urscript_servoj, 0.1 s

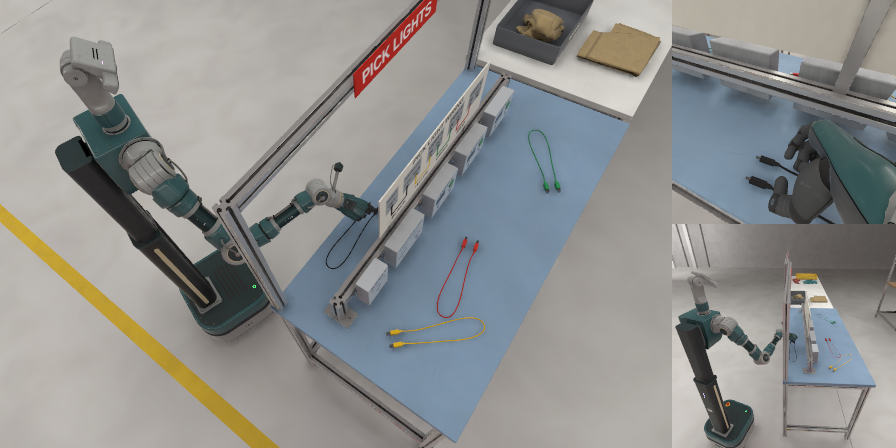R joints 13 31 3 89 6 -64 77, 602 -425 913, 46 20 -86, 39 -92 -1, 13, tips 17 27 106, 18 67 108, 6 43 75, -10 40 66, -22 39 60. Torso joints 797. Base. Camera 126 -1128 2252, 23 45 -86, 81 -57 -9
servoj([0.2241, 0.5385, 0.0579, 1.5538, 0.1129, -1.1088, 1.3368])
rq_move(221)
set_thumb([0.017, 0.027, 0.106])
set_index([0.018, 0.067, 0.108])
set_middle([0.006, 0.043, 0.075])
set_ring([-0.010, 0.040, 0.066])
set_little([-0.022, 0.039, 0.060])
set_torso([0.797])
set_base([0.000, 0.000, 0.0000])

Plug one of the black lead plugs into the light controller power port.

servoj([0.2682, 0.4886, 0.0047, 1.4472, 0.0504, -1.0292, 1.3770])
rq_move(219)
set_index([0.017, 0.066, 0.108])
set_little([-0.021, 0.039, 0.060])
